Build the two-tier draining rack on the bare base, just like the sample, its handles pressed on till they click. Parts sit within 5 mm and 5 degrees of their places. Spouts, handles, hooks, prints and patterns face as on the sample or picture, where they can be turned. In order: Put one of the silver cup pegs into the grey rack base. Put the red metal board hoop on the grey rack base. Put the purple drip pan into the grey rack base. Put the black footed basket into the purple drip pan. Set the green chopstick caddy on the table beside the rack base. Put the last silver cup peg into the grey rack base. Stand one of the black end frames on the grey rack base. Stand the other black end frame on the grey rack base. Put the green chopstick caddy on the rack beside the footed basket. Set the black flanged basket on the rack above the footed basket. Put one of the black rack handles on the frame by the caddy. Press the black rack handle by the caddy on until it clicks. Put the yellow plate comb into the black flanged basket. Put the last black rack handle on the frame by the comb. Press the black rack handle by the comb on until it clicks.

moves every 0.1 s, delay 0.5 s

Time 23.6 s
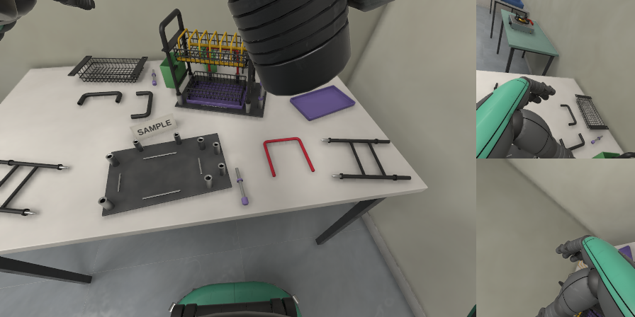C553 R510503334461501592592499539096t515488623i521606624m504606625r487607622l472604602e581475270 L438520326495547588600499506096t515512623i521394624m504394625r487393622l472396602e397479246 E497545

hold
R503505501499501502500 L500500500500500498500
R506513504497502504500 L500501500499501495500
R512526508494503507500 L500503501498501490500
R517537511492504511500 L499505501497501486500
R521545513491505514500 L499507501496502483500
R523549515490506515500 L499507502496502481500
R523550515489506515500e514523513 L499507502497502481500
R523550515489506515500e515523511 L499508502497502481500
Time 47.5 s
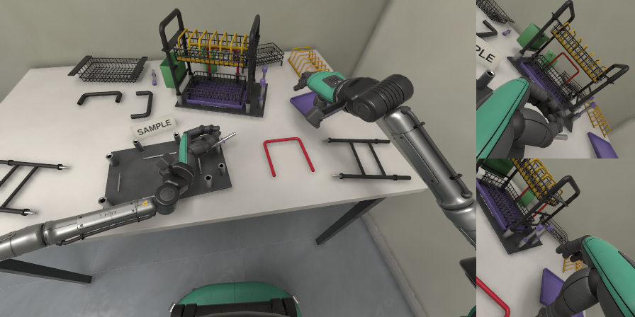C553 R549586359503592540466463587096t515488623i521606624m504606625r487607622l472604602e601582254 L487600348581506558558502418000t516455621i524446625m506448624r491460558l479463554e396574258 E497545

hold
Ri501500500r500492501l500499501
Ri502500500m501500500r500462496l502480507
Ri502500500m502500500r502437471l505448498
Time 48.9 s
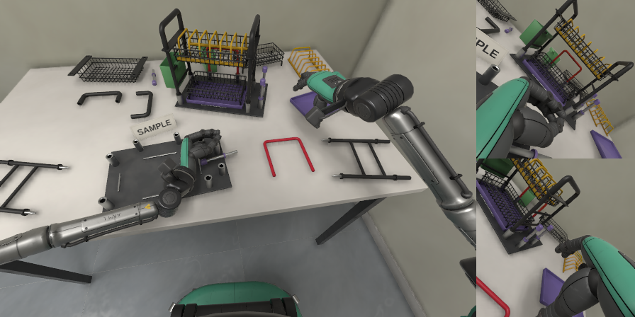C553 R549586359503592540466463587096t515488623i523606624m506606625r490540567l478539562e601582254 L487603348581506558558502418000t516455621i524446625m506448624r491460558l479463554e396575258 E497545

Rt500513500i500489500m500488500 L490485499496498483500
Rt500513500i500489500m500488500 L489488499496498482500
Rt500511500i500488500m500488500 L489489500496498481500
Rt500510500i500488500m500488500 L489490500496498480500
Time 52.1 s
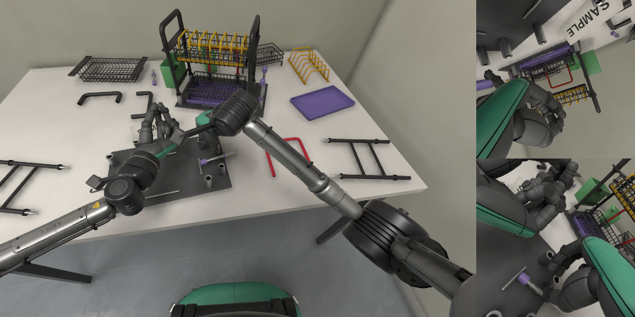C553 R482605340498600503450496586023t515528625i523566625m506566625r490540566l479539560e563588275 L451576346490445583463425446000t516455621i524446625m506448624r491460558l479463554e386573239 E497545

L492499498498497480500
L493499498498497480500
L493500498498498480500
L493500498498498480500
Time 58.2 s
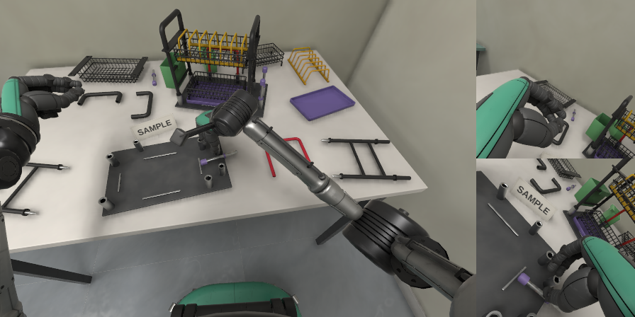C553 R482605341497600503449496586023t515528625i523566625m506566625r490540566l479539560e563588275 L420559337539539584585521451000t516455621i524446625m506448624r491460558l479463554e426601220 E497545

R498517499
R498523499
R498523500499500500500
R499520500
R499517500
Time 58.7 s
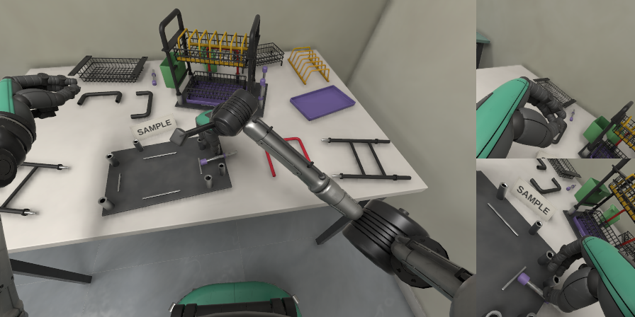C553 R482605340497600503450496586023t515528625i523566625m506566625r490540566l479539560e563588275 L420558337539537584586518452000t516455621i524446625m506448624r491460558l479463554e427602221 E497545

R500515500
R500514500
R500509500
R500503500
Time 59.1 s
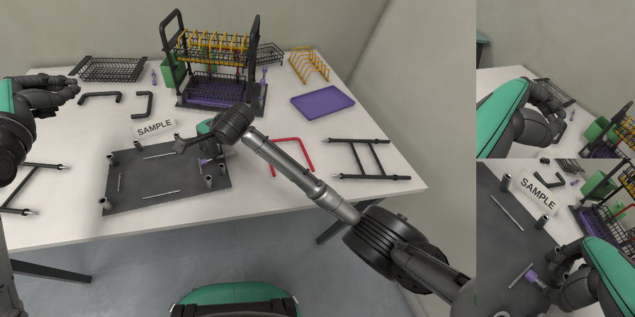C553 R482612340498600502450497587023t515528625i523566625m506566625r490540566l479539560e563590272 L420558337539537584586518452000t516455621i524446625m506448624r491460558l479463554e427602221 E497545

hold
hold
Rt500507500i500495500m500495500
hold
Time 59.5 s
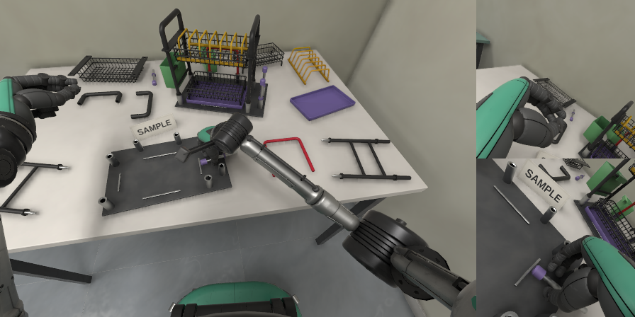C553 R481619340497600501450498587023t515528625i523566625m506566625r490540566l479539560e563591271 L420558337539537584586518452000t516455621i524446625m506448624r491460558l479463554e427602221 E497545

Rt500507499i500495500m500495500
Rt500507499i500495500m500495500
Ri500495500m500495500
Ri500494500m500495500
Rt500501500i500498500m500499500
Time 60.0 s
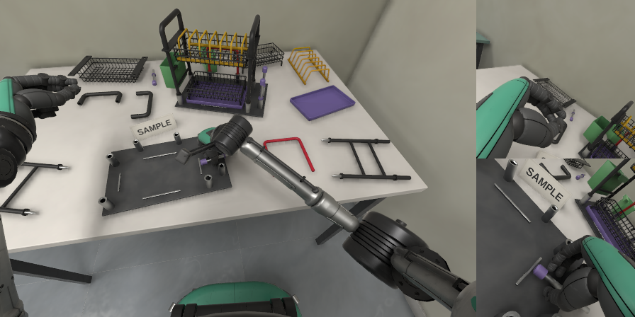C553 R481620340497600501450497587018t515530625i524564626m506564625r490540566l479539560e563591271 L420558337539537584586518452000t516455621i524446625m506448624r491460558l479463554e427602221 E497545

Rt501506498i499497498m500498498r500500499l500500499
Rt502512496i499495497m500496497r500500497l501500497
Rt502515495i499493497m500494497
Rr500500497l501501497
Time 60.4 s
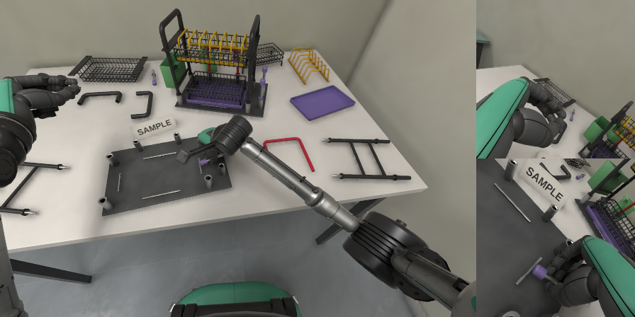C553 R481620340497600501450497587007t515536625i524558626m506558626r490540566l479539560e563591270 L420558337539537584586518452000t516455621i524446625m506448624r491460558l479463554e427602221 E497545

R500500500r500500497l501501497
Rm499493497
Rr500500497l500500498
hold
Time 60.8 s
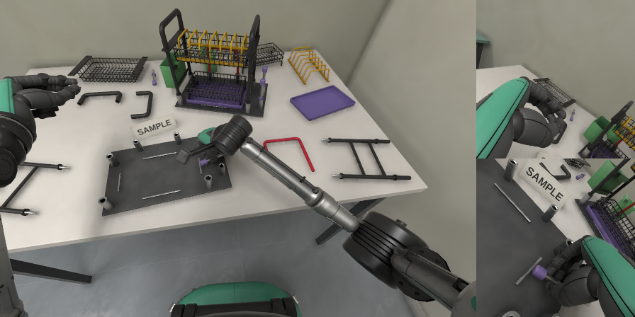C553 R481620340497600501450497587005t515537624i524558625m506558625r490540564l479539557e563591270 L420558337539537584586518452000t516455621i524446625m506448624r491460558l479463554e427602221 E497545

Rr500501498l501498500
hold
hold
hold
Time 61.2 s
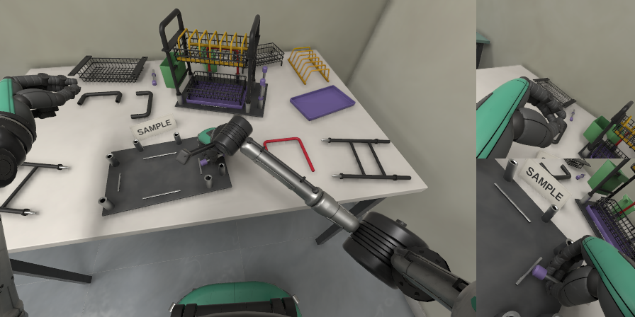C553 R481620340497600501450497587005t515538624i524558625m506558625r490540561l479540555e563591270 L420558337539537584586518452000t516455621i524446625m506448624r491460558l479463554e427602221 E497545

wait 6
R500493500
R500485500
R500475500
R500470500
R500473500
R500480500e503491511
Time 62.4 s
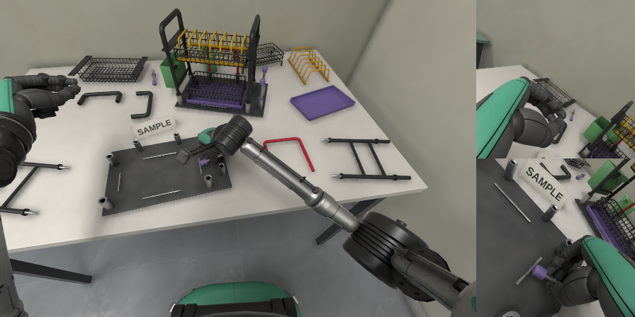C553 R481620340497600501450498587005t515538624i524558625m506558625r490541559l480538554e563591270 L420558337539537584586518452000t516455621i524446625m506448624r491460558l479463554e427602221 E497545

R500490500e505492509
R501496500
hold
hold
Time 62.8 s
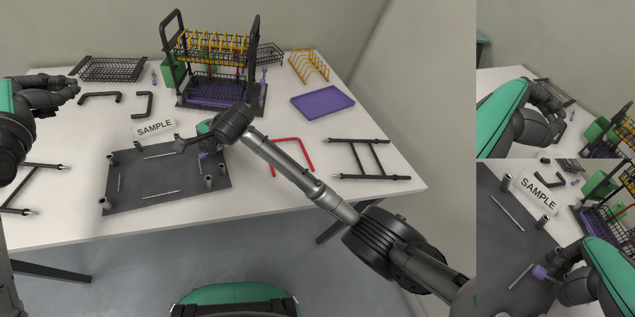C553 R481609340497600502450497587005t515538624i524558625m506558625r490541559l480538554e562589273 L420558337539537584586518452000t516455621i524446625m506448624r491460558l479463554e427602221 E497545

hold
R500498500499501503500
R500497501499502507500
R501495502498504512500
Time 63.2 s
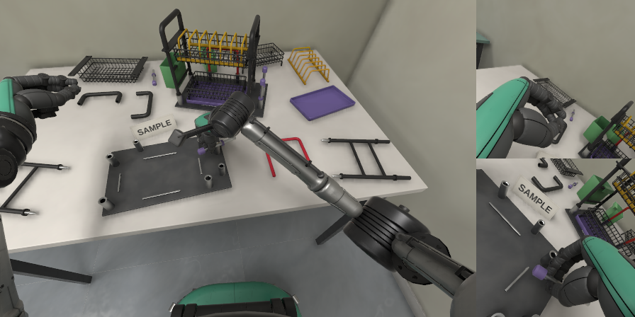C553 R481606340497600502450497587005t515538624i524558625m506558625r490541559l480538554e563587276 L420558337539537584586518452000t516455621i524446625m506448624r491460558l479463554e427602221 E497545

R502493502496505516500
R502491502495506518500
R502491503496506518500
R502492503496507519500
R502492503496507519500
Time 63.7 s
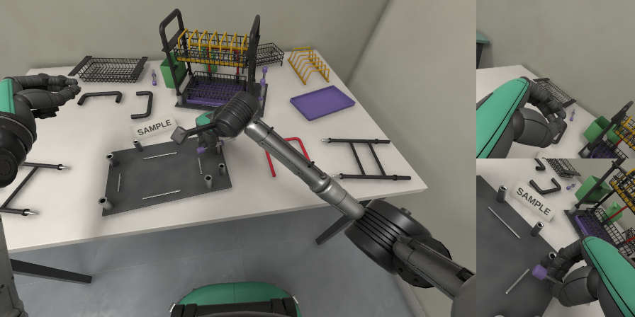C553 R481605341489599500453494588005t515538624i524558625m506558625r490541559l480538554e565588274 L420558337539537584586518452000t516455621i524446625m506448624r491460558l479463554e427602221 E497545

R502491502495506519500
R503490503495506519500
R503491503495506519500
R503491503496506519500
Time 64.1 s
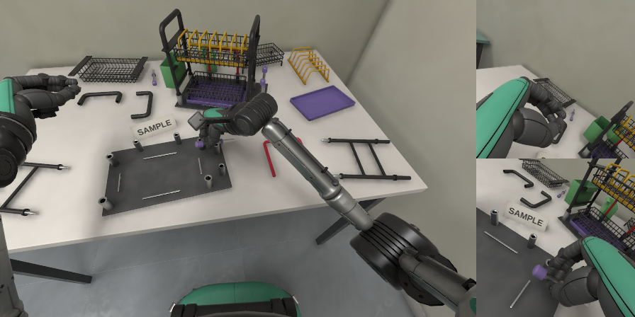C553 R481602342464593497463489592005t515538624i524558625m506558625r490541559l480538554e567592268 L420558337539537584586518452000t516455621i524446625m506448624r491460558l479463554e427602221 E497545

R503491503496506519500
R503490503496506519500
R503491503495506519500
R503491503495507519500
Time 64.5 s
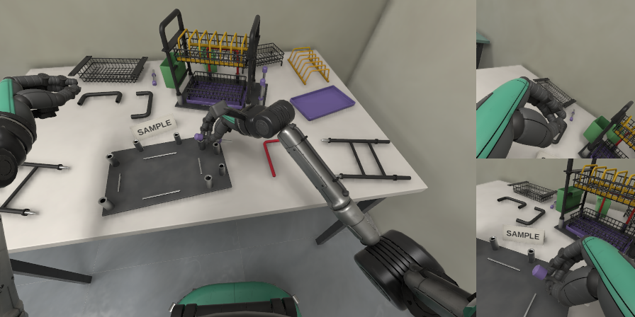C553 R481598343440580495475487596005t515537624i524557625m506558625r490541559l480538554e568595262 L420558337539537584586518452000t516455621i524446625m506448624r491460558l479463554e427602221 E497545

R504492503495507518500e505503489
R504491503496506518500e508502491
R504491503496506519500e504503489
R505491504496506519500e495505486
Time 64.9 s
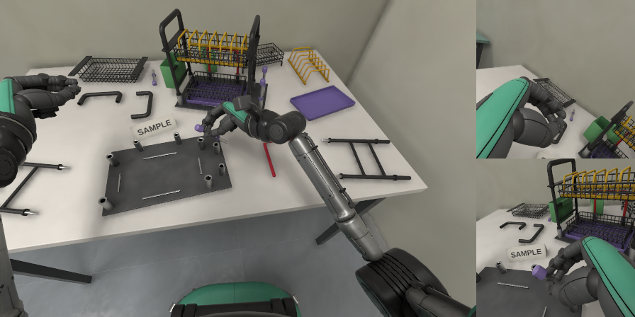C553 R482594344423563497486487598005t515537624i524557625m506558625r490541559l480538554e567598256 L420558337539537584586518452000t516455621i524446625m506448624r491460558l479463554e427602221 E497545

R504491504495506519500e496504487
R504492503495506519500e503501491
R504495503496506518500e504501492
R504500503496505516500e501502491
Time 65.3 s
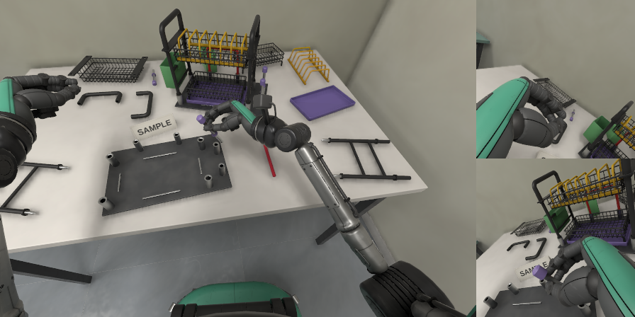C553 R483589346408538503500492600005t515538624i524557625m506558625r490541559l480538554e568600250 L420558337539537584586518452000t516455621i524446625m506448624r491460558l479463554e427602221 E497545

R503508502497504511500e501502493
R501515501e505500497
R501513500e505499499
Re502499500
